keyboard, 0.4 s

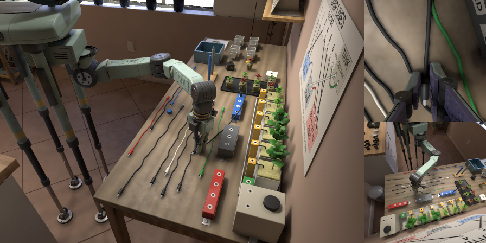R 57 702 713, -3 100 -3, 71 0 -70, 11. Base. Camera 724, -1 63 78, 100 1 0

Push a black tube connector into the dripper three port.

> d7 r41 w2 i2 l2 x11
